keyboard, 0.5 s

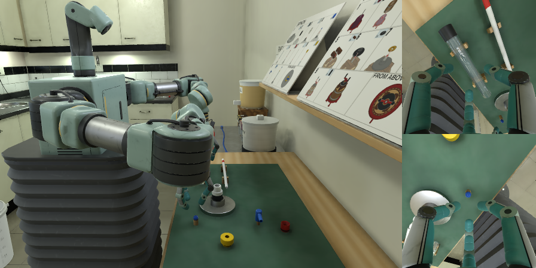R -34 395 687, 0 100 0, -100 0 3, 38, tips 0 -27 146, 24 13 146, -23 14 146. L -5 377 988, 0 100 0, 100 0 -3, 66, tips 0 41 147, 36 -21 147, -36 -20 147. Base. Camera 1324, 0 27 96, 100 2 0

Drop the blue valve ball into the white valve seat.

R> d9 f27 s14 x15 thumb 0 5 0 index -4 -2 0 middle 3 -2 0
